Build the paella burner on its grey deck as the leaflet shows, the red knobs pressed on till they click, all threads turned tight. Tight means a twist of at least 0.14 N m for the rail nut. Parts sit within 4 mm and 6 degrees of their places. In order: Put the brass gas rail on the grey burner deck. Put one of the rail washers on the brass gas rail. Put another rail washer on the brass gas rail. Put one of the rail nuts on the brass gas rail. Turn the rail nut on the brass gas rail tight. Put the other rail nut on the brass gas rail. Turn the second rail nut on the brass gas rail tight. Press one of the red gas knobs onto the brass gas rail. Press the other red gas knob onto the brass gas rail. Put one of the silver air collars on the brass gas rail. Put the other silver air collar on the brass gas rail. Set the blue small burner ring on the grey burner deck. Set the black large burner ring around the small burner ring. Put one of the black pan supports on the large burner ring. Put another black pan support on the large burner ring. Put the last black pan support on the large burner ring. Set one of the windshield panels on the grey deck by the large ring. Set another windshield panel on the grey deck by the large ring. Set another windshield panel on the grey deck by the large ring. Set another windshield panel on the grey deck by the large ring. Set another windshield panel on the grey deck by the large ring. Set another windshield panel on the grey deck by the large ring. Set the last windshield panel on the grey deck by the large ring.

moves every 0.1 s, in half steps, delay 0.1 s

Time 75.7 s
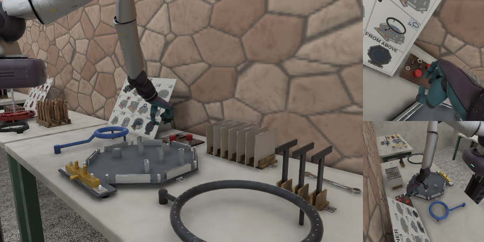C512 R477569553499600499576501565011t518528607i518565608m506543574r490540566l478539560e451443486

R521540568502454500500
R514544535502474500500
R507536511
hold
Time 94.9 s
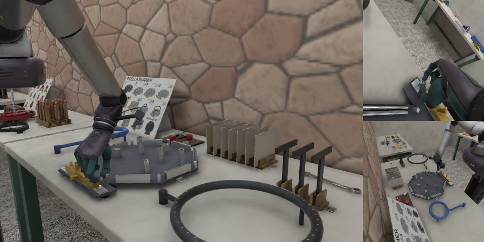C512 R442579432500600500465500406003t518534607i519558608m507545563r490543556l478541551e429458409

hold
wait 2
R498498500
R498500502
R498502502
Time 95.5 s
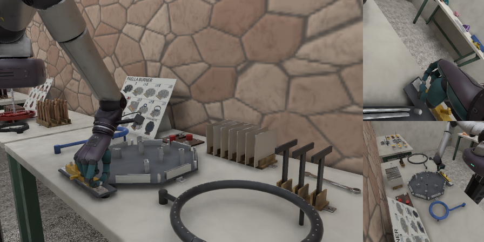C512 R442581432500600500464500407003t518534607i519558608m507545563r490543556l478541551e429460409

R498504502
R498506500
R498508500
R498506500
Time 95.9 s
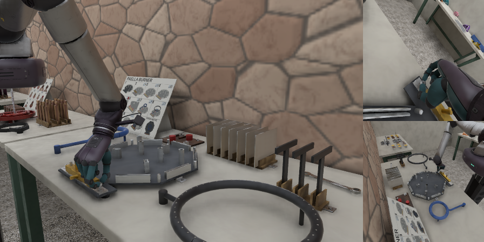C512 R442582432500600500464500407003t518534607i519558608m507545563r490543556l478541551e430461410

R498506500
hold
hold
hold
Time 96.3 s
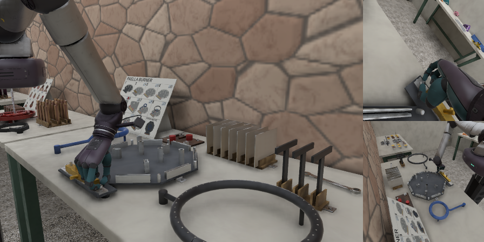C512 R442583432500600500464500407003t518534607i519557608m507545563r490543556l478541551e430462410

hold
Rt500505498i500496498
Rt500502499i500498499
Rt500499500i500501500
Rt500496501i500503500
Rt500495501i500505500
hold
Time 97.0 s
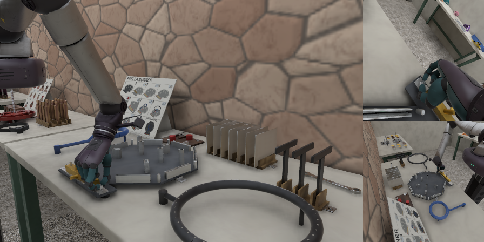C512 R442583432500600500464500407005t518532607i519559607m507545563r490543556l478541551e430462410

Rt500500499i499503500m500499504r500499504l500500502
Ri499502500m500500506l500499503
Rm500500506r500497504l501498506
Rm499500506r500499505l500499504
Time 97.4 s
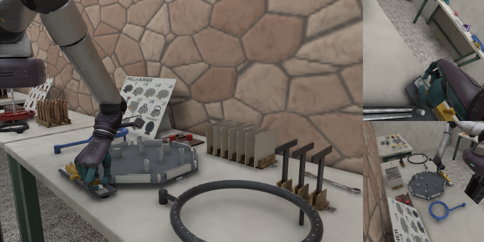C512 R442583432500600500464500407010t518529607i518563607m507545567r490542559l478541553e430462410

Rm499499505r500499505l500500503
Rr500500504l500500502
hold
Rt499500500l500500501
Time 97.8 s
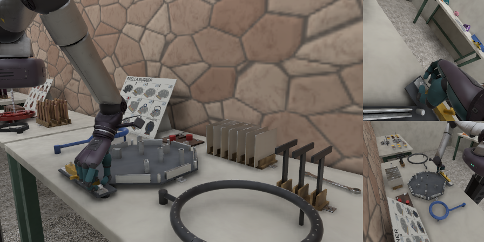C512 R442583432500600500464500407009t518530607i518564608m506544573r490540565l478540558e430462410

Rm500500501r500500501l500500501
R498496500500492500500
R500498500500452500500e505488506
R500498498500414500500
R498498500500416500500
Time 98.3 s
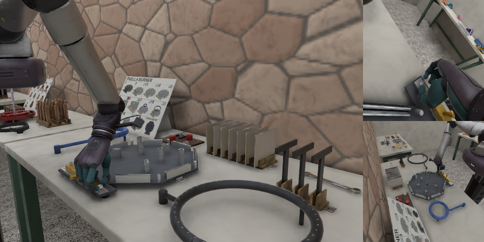C512 R442583432500600500476500403009t517530607i518564608m506544574r490540566l478540559e430461410

hold
hold
R498498502
hold
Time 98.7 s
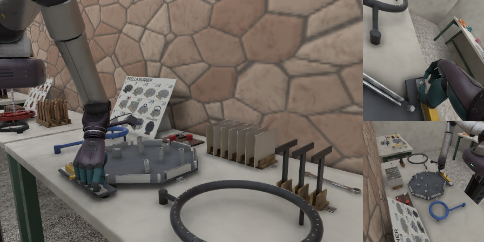C512 R442583432500600500506500400009t518530607i518564608m506544574r490540566l478540559e432458412

R498498502500498500500
hold
Rt500505499i500495500
hold
Rt500504500i500495500
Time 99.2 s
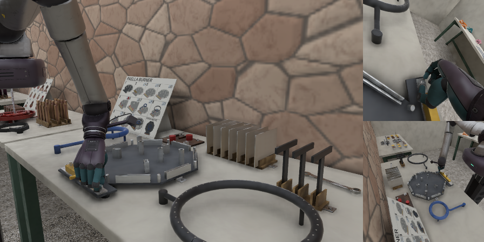C512 R442583432499600500507500400008t518531607i518563608m506544574r490540566l478540559e432458412

Rt500498500i501495500
Ri500499500
Rt500501498i501498498m500500499r500500499
Rt500505498i501496497m500500497r500500497l501500498
Rt500506498i501495497
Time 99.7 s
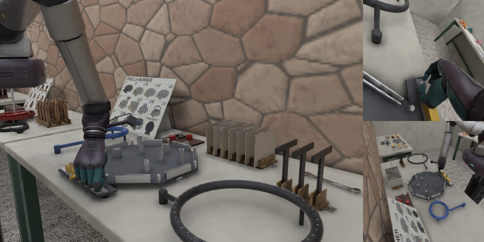C512 R442583432499600500507500400004t518532606i519558607m506544574r490540566l478540559e432458412

R498496500500508500500m500500497r500500497l501501497
R498496500500550500500t500504499i500496499m500500497r500500497e493516491
R498498500500596498500t500502499i500497499m500500497r500500497l500500498
R496498500500634498500m500500497r500500497l500500498e475548470
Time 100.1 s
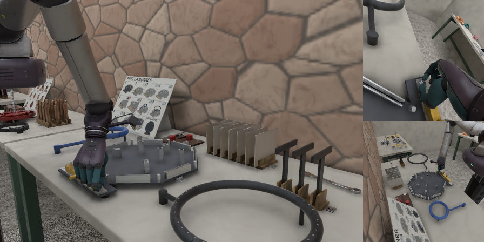C512 R442583432500600500495500400003t518533606i519558608m506544569r490540562l479540556e432459412

R496498502500652500500t501503498m500500497r500501498l500500498
R496498504500660502500t501504498i501497499m500500497r500501498l500501498e453556453
R498498504502662502500m500500497l500501498
R500498504502664502500t501505497i501496498m500501498r499501498
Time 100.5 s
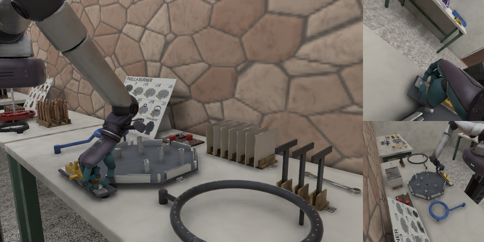C512 R442583433500600500425500434002t518533606i519557607m506544565r491541559l479541553e428466407

R500498502502656500500i500495498m500501498l500501498
R500498502500614500500r500501498
R498498502500568500500r500501499
Ri501495497r500501499
